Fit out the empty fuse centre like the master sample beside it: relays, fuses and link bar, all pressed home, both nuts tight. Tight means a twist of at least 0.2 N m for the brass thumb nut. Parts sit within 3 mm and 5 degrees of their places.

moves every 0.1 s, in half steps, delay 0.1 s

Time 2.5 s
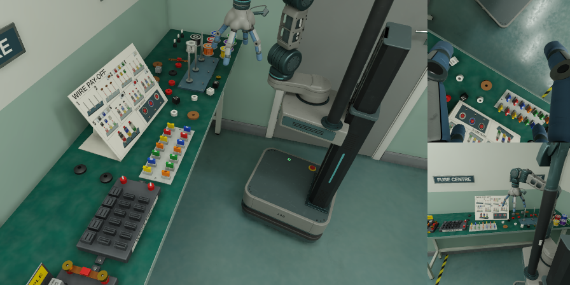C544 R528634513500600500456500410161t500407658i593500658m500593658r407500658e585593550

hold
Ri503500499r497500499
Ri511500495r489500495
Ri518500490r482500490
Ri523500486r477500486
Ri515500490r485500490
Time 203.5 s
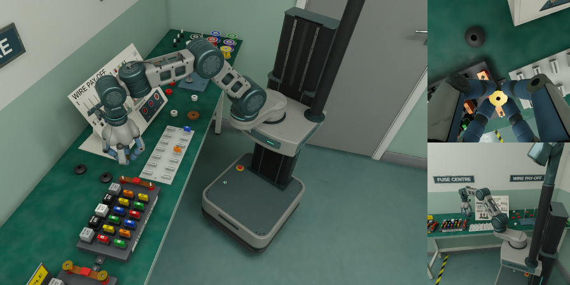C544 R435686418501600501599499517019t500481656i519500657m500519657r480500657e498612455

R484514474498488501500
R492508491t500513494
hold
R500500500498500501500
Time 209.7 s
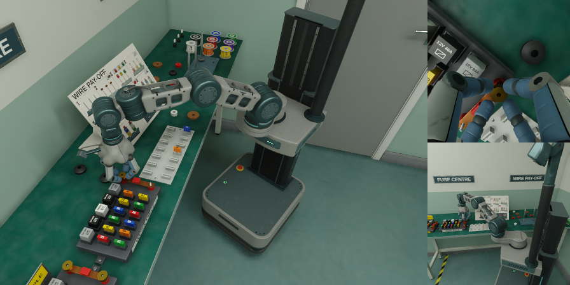C544 R432699413500600500521500598027t500476657i522500657m500522657r477500657e497630443

R500500500500386500500i502500500m500502500
R500500500500388500500t500499500i503500500m500503500r499500500e497494503
R499498498500388500500t500499501
R500500500500386500500t500499501m500502501r498500501
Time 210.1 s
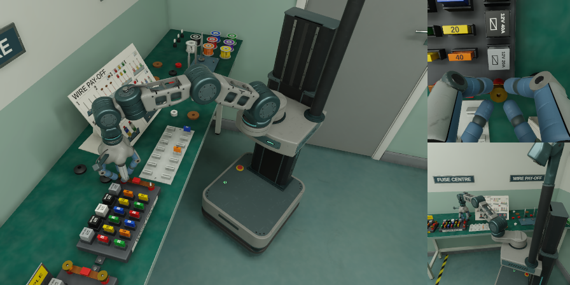C544 R431699413500600500443500582029t500476657i524500657m500524657r476500657e497628444

R500500500500386500500
R500500500500388500500e498498501
R500498500500388500500
R500500500500386500500
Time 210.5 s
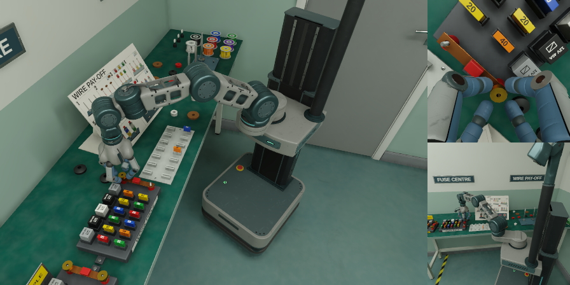C544 R431699413500600500401500514031t500475658i525500657m500525658r475500658e496626445

R500500500500386500500
R500500500500388500500
R500500500500388500500
R501500502500386500500
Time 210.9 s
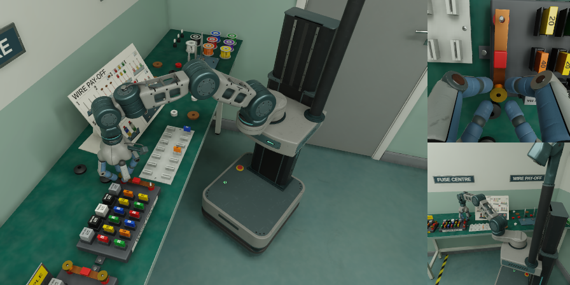C544 R431699413500600499422500437031t500475658i525500657m500525658r474500658e495624446

R500500500500386500500
R500500500501388502500
R500500500501388502500
R500498500500388500500e498500501
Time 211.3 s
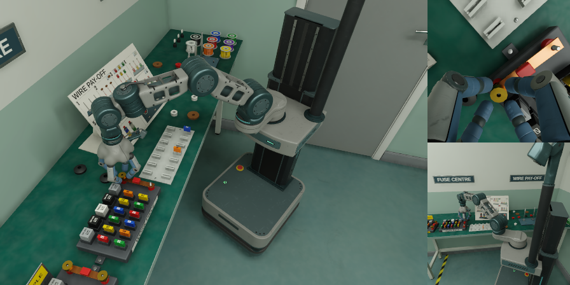C544 R431699413500600500493500400031t500475658i525500657m500525658r474500658e494623447

R500498500500386500500
R500500500500386500500
R500500500500386500500
R500500500500388500500
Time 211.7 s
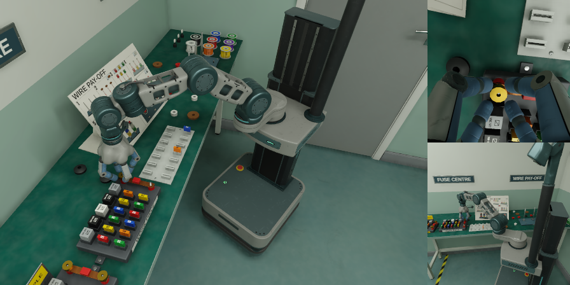C544 R431699413500600500568500427031t500475658i525500657m500525658r474500658e494622448

R502500499501388502500
R500500500501388502500
R500500500500394500500
R500508503500432500500
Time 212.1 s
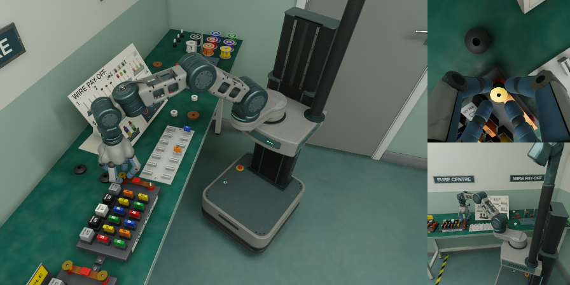C544 R431699413500600500600500499031t500475658i525500657m500525658r474500658e493621449

R500514500500474500500t500505500i496500501m500494500r506500500
hold
R500504500t500505500r506500500
Rt500502499i498500499m500497499r503500499
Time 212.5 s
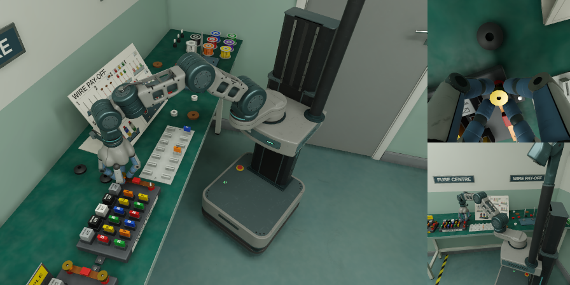C544 R431701413500600500598500520024t500479658i522500658m500521658r479500658e492621450

Rt500506497i491500495m500490495r510500495
Rt500511494i485500492m500484491r516500491
Rt500510495i487500493m500485492r515500492
Ri487500493
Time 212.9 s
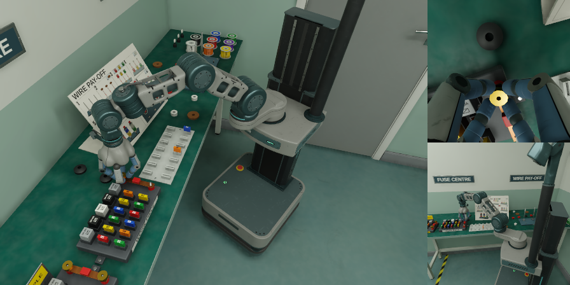C544 R431701413500600500598500520020t500480657i520500656m500519657r481500657e492621450

Ri487500494
Rt500510495i486500493m500484492r515500492
Rr516500492
hold
R500498500500524500500
R500498503500568500500
R500498503500600500500
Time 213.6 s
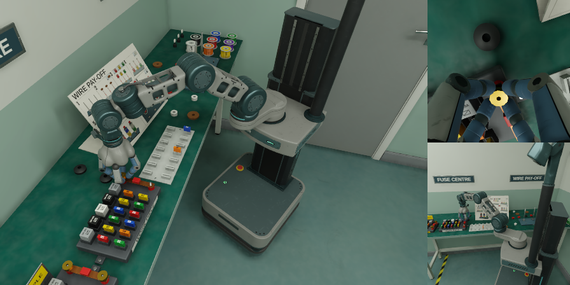C544 R431701413500600500600500507020t500480657i520500656m500519657r481500657e492621450

R500498503500612500500t500512494i484500492m500481490r518500490
R500498503500614500500t500514493i481500490m500479488r521500488
R500498503500614500500t500515492i479500488m500477486r523500486
R501498502500614500500e510508490
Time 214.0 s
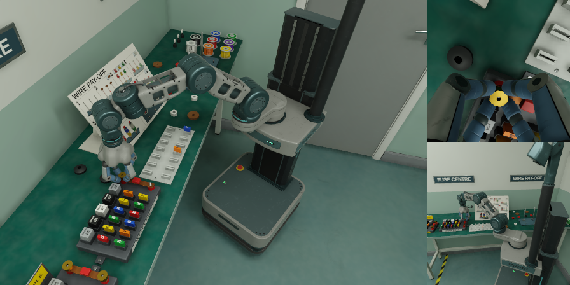C544 R431701413500600500575500433020t500481656i520500656m500519657r481500657e493622449

R501498502500614500500
R501498502500614500500
R500498503500612500500
R501498502500612500500
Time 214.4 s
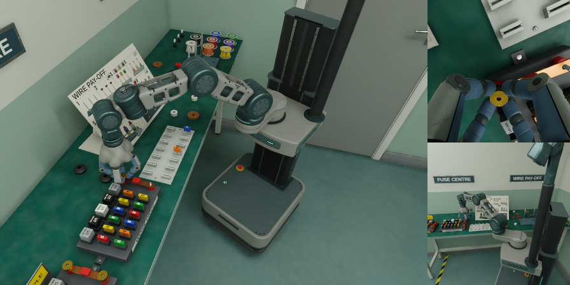C544 R431701413500600500502500400019t500481656i520500656m500519657r481500657e494623447

R501498502500614500500
R501498502499614498500
R501498502499614498500
R500498503500614500500e502514490
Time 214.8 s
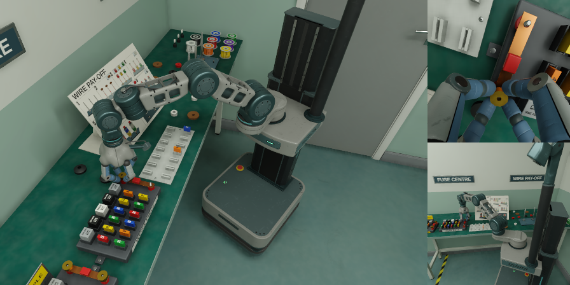C544 R431702413500600500428500430019t500481656i520500656m500519657r481500656e495624446

R501498502500614500500
R501498502500614500500
R500498500500612500500
R500498500500612500500
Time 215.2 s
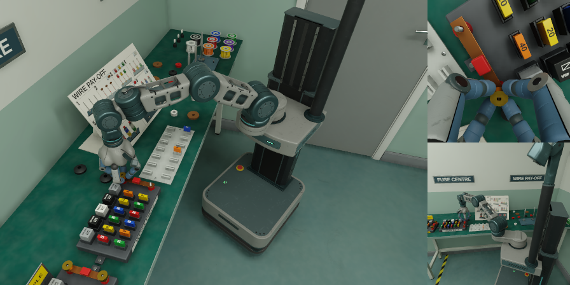C544 R431702413500600500400500505019t500481656i520500656m500519657r481500656e496626445

R500498500500614500500
R498498501499614498500
R498498501500614500500
R500498503500612500500
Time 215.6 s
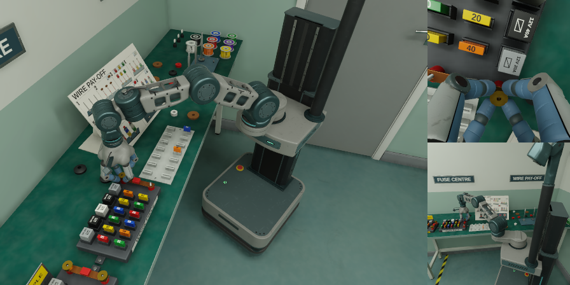C544 R431702413500600500436500577019t500481656i520500656m500519656r481500656e496628444

R498498501500612500500e503512497
R498498501500614500500
R501498502500614500500i480500490
R500498503500614500500
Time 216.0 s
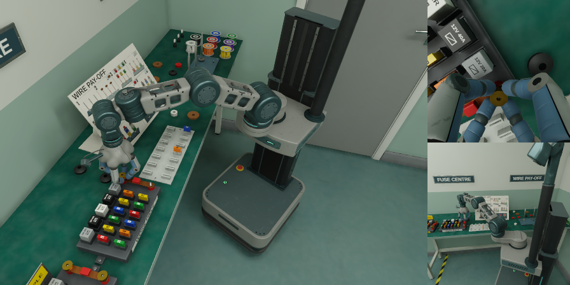C544 R431702413501600500512500599019t500481656i520500656m500519656r481500656e496630444

R498498501500614500500
R498496501500590500500t500508496i490500495m500488494r512500494e504508499
R500494503501546502500t500499500i500500499m500499500r501500500
R500490503501488502500t500498500i502500500m500502500r498500500
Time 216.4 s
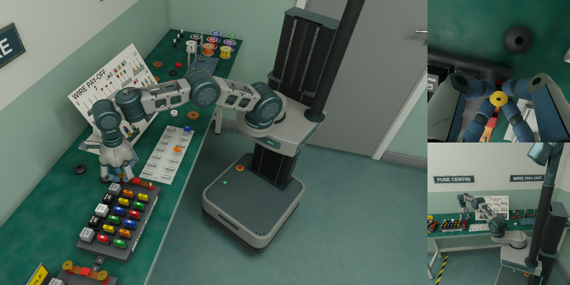C544 R431702413500600500573500568020t500480656i520500656m500520657r480500657e497631443

R498484501500432500500t500497500i503500500m500503500r498500500
R500484500500398500500r499500499
R502492499500388500500t500499500i501500500
R502498499500386500500e500494503
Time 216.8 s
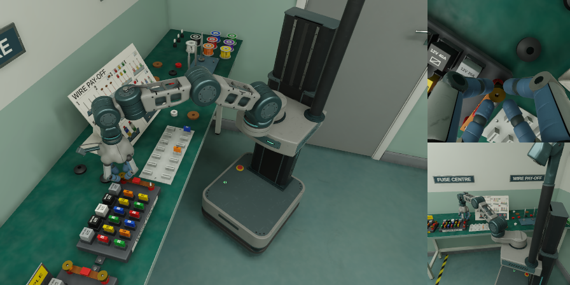C544 R431699414500600500531500595026t500477657i523500656m500522657r478500657e497629444

R501502502500386500500t500499500i501500500m500502500r498500500
R500502500500386500500t500498501i502500501
R502500499500386500500r497500501
R500500500500388500500i502500501m500502501
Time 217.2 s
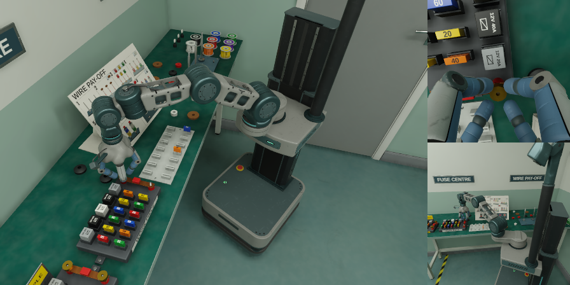C544 R431699413500600500451500587029t500476657i524500657m500524657r476500657e496628444

R500500500500388500500e498498501
R500498500500386500500
R500500500500386500500
R498500501500388500500
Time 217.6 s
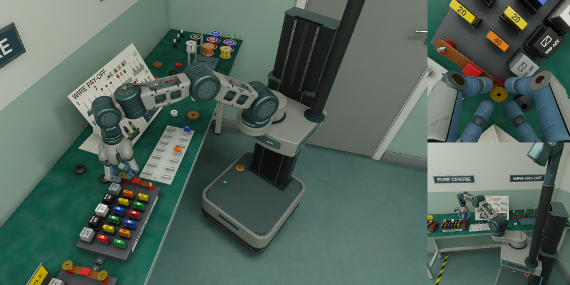C544 R431699413500600500403500524031t500475657i525500657m500525658r475500657e496626445

R500500500500388500500
R502500499500386500500
R500500500500386500500
R500500500500386500500
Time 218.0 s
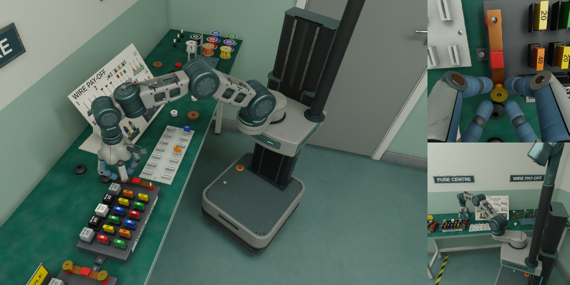C544 R431699413500600500416500446032t500475657i525500657m500525658r475500657e495624446

R500498500500388500500e498498501
R500500500501388502500
R502500499501386502500
R500500500500386500500
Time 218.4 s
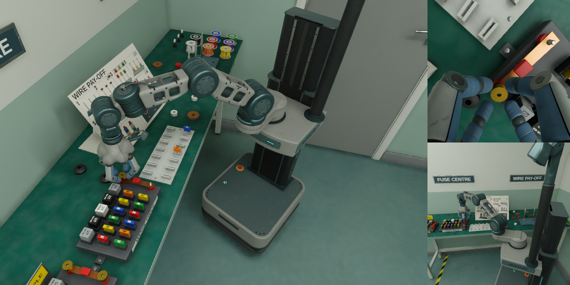C544 R431699413500600500483500402032t500475657i525500657m500525658r475500657e495623446

R498498501500388500500
R500500500500388500500
R502500499500386500500
R501500502500386500500
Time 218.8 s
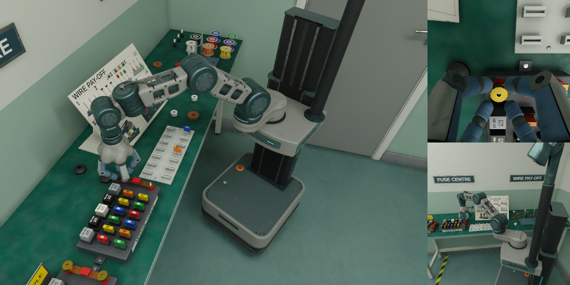C544 R431699413500600500560500420032t500475657i525500657m500525658r475500657e494622448

R500500503500388500500
R500498500500388500500e498498504
R500500500500388500500
R500504500498410501500
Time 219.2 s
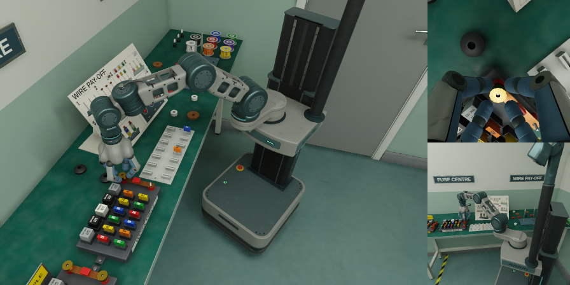C544 R431699413500600500599500489032t500475657i525500657m500525658r475500657e492621449

R498510501498454501500
R500512500t500505500i495500500m500495500r505500500
hold
R500502500t500505500i495500500m500494500r505500500
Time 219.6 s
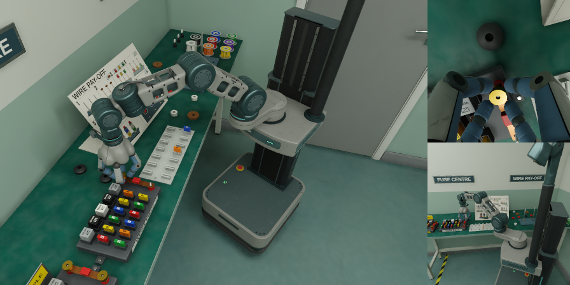C544 R431701413500600500598500520027t500477658i523500657m500524658r477500657e492620450

Rt500502499i497500499m500496499r503500499
Rt500507496i490500495m500490494r511500494
Rt500510495i486500493m500486492r515500492
Rt500508495i488500493m500488493r513500493
Rt500509496i486500493m500486493r515500493
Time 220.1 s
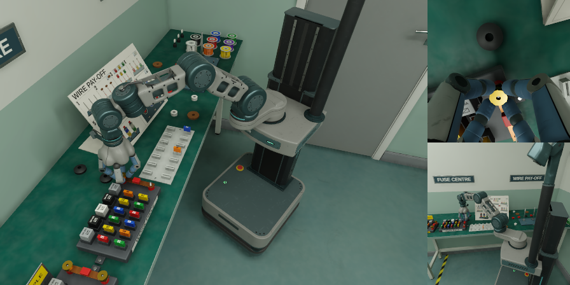C544 R431701413500600500598500520021t500480657i519500657m500520657r480500657e492621450

Rt500510495i486500492m500485492r516500492
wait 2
Ri486500493
hold
R500496503
hold
Ri485500492m500484492r517500491
Rt500512494i482500490m500482490r520500489
Rt500514493i480500489m500479489r522500488
Ri479500488m500478488r523500487
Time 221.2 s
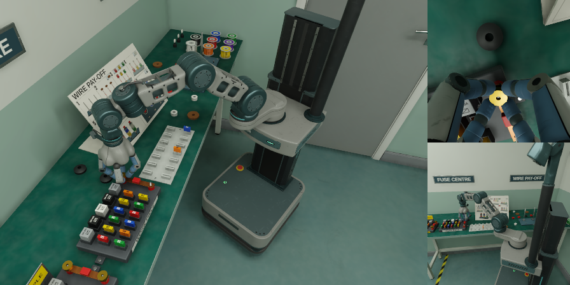C544 R431701413500600499598500520020t500480656i519500656m500519656r480500657e492620450

R500496503500524500500t500514493
R500496503502568499500
R498496501502602499500
R498496501500614500500
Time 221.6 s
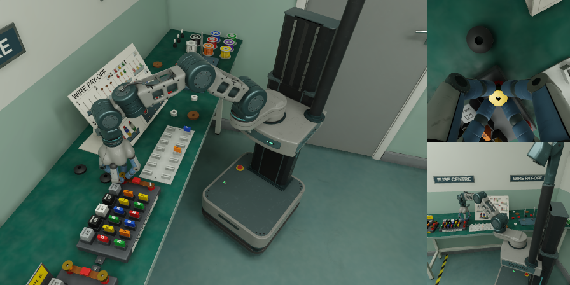C544 R431701413501600500599499489020t500481656i519500656m500519656r480500656e492621450

R500496503501614502500
R500496503501614502500
R500496503500614500500
R500496503500614500500e507512489
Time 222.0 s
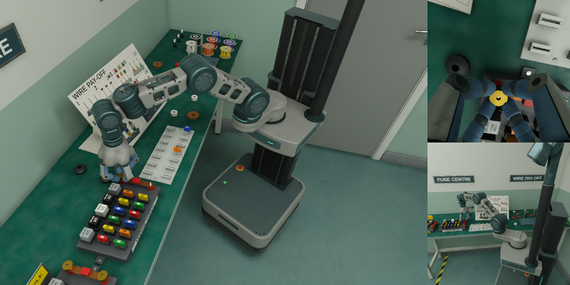C544 R431701413500600500560500420020t500481656i519500656m500519656r480500656e493622448

R500496503500616500500
R500496503500616500500
R500496503500614500500
R500496503500614500500
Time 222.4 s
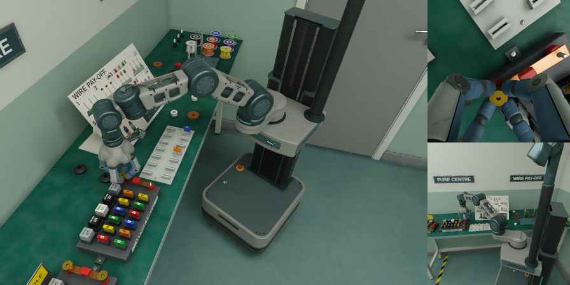C544 R431701413500600500482500402020t500481656i519500656m500519656r480500656e495623447

R500496503500614500500
R498496504500614500500
R498496504500614500500
R500496503500614500500
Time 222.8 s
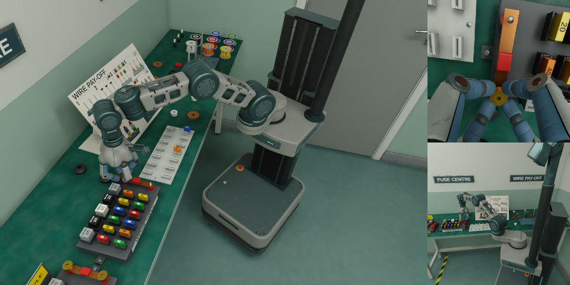C544 R431701413500600500416500446020t500481656i519500656m500519656r481500656e495625446

R500496503500614500500e505512493
R500496503500614500500
R500496503500614500500
R500496503500614500500
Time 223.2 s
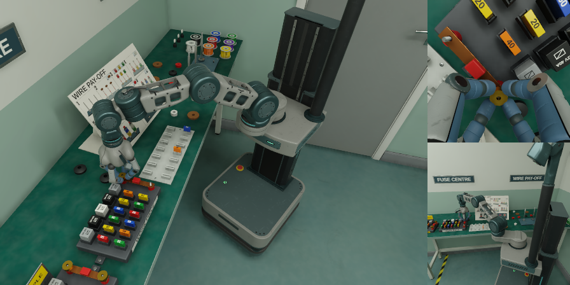C544 R431701413500600500403500525020t500481656i519500656m500519656r481500656e496627444

R500496503500614500500
R500496503498614501500
R501496504498614501500
R501496504500614500500e503510497
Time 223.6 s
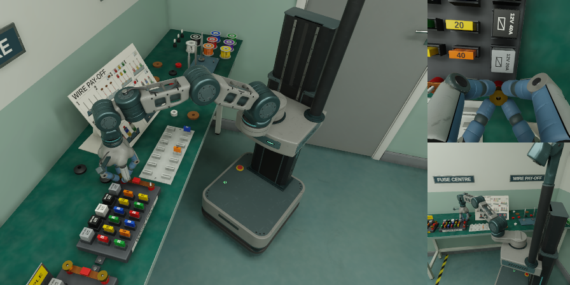C544 R431701413500600500452500588020t500481656i519500656m500519656r481500656e496628444

R500496503500614500500
R500496503500614500500i479499488r523499486
R500496503500614500500
R500496503500614500500
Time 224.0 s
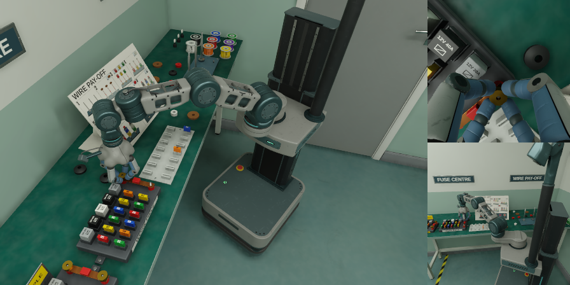C544 R431701413500600500531500595020t500481656i519500656m500519656r480500656e497630443

R500494503500590500500t500507497i489500495m500489495r512500494e504508499
R500492503500546500500t500499500i501500500m500499500r501500500
R500490503500490500500t500498500i502500500m500502500r498500500
R500484503501434502500t500497500i503500500m500503500r498500500
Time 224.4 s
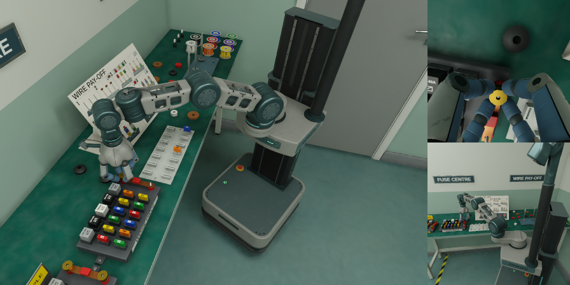C544 R431701413501600500573500569022t500479657i520500656m500520657r479500657e497632443

R500486500500398500500r499500499
R502494499500388500500
R500500500500386500500t500499500i502500500m500502500r499500500
R502500499500386500500t500499500m500502500r498500500
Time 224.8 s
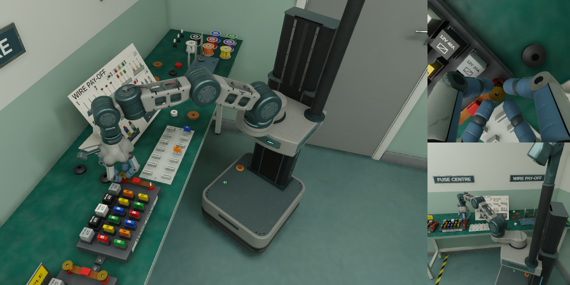C544 R431699414500600500511500599027t500477657i522500656m500522657r477500656e497629444

R500500500500386500500t500498501i502500501m500503501r498500501e498500501
R498500501500388500500i502500501r498500501
R502500499500386500500i502500501
R502500499500386500500m500501500
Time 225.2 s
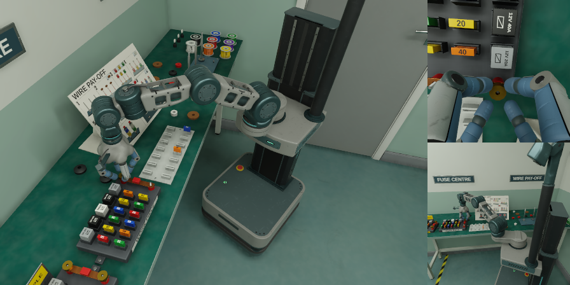C544 R431699414500600500435500576031t500475657i524500657m500525657r475500657e497628444

R498500501500388500500r499500500
R500500500500388500500
R500500500500386500500
R500498500500386500500
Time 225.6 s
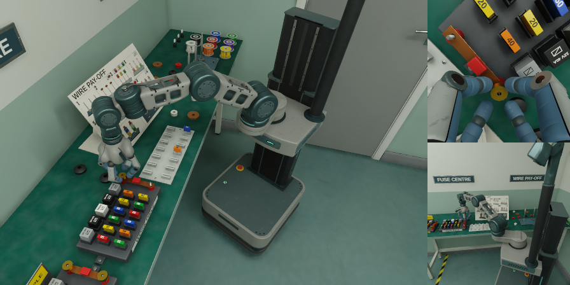C544 R431699414500600500400500504032t500475658i525500657m500526657r474500657e496626445

R500500500502388499500
R500500500502388499500e498498501
R500500500500386500500
R502500499500386500500
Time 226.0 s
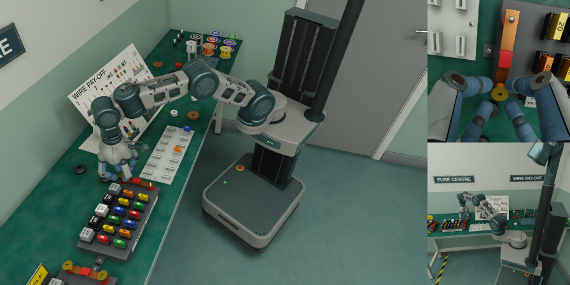C544 R431699414500600500429500430032t500475658i525500657m500526657r474500657e495624446

R501500502500388500500
R498500501500388500500
R500498500500386500500
R500498500500386500500e498498501
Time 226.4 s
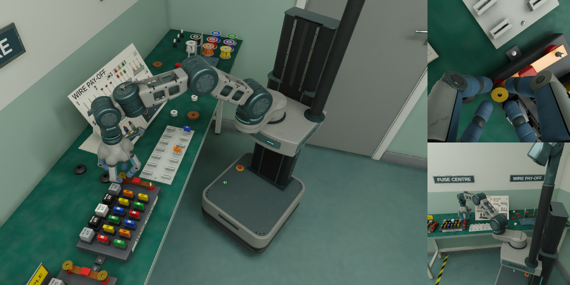C544 R431699414500600500503500400032t500475658i525500657m500526657r474500657e494622447

R500500500500388500500
R502500499500388500500
R501500502500388500500
R498500501500386500500
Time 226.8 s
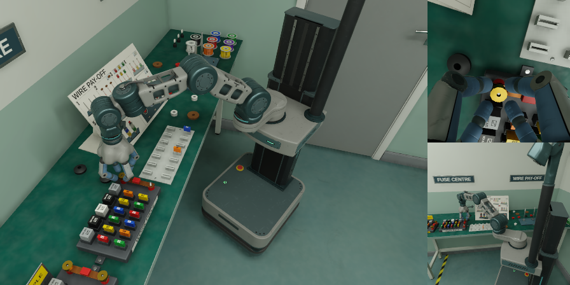C544 R431699414500600500575500434032t500475658i525500657m500526657r474500657e494622448

R500500500500386500500
R500500500500386500500
R500504500500412500500
R500510500500456500500
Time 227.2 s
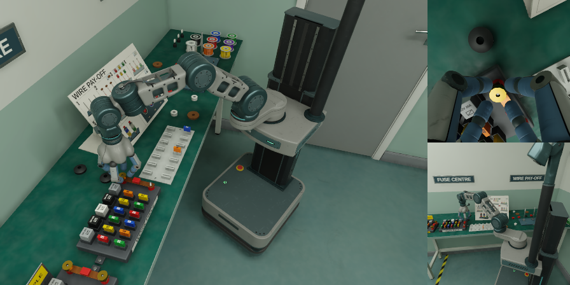C544 R431699414500600500600500509032t500475658i525500657m500526657r474500657e492620450

R500512500t500505500i495500500m500495500r505500500
hold
R500502500t500505500m500495500r505500500
Rt500502499i497500499m500497499r503500499
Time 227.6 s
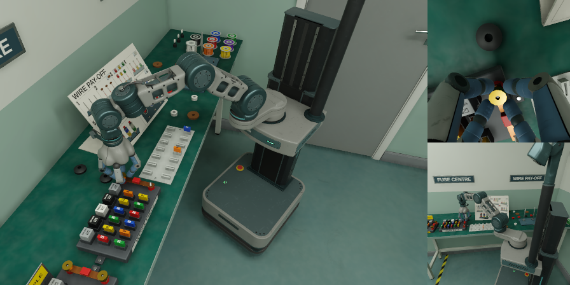C544 R431701414500600500598500520025t500478658i521500657m500522657r477500658e492621450

Rt500506497i492500496m500492496r509500495
Rt500509495i487500493m500487493r515500492
Rt500510495i486500493m500485493r516500492
Rt500510495i486500493m500486493r516500492
hold
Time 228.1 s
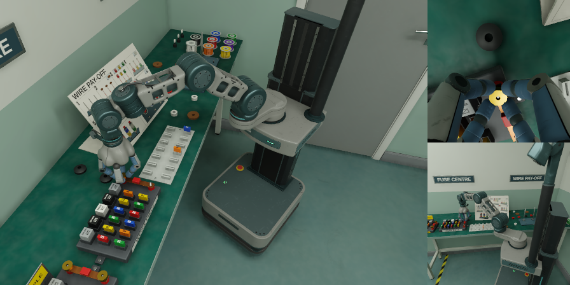C544 R431701413500600500598500520021t500480657i519500656m500520656r479500657e492621450

hold
R500498500500544500500
R500498500498590501500
R500498500498612501500t500510495i486500492m500485492r517500491
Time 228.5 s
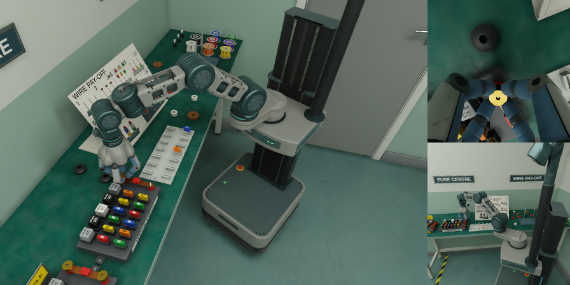C544 R431701413500600500600500499020t500480656i519500656m500519656r479500657e492621450

R500498500500614500500t500512494i483500491m500482490r520500490
R500498500502614499500t500513493i481500489m500480488r522500488
R500498500500614500500t500514492i480500488m500479487r523500487e508512488
R498498501500614500500t500514493m500479488
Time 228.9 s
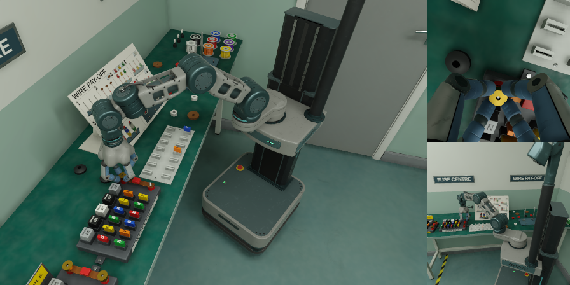C544 R431701413500600500567500426020t500481656i518500656m500519656r480500656e493621448

R498498501500614500500
R498498501500612500500
R498498501500614500500
R498498501500614500500
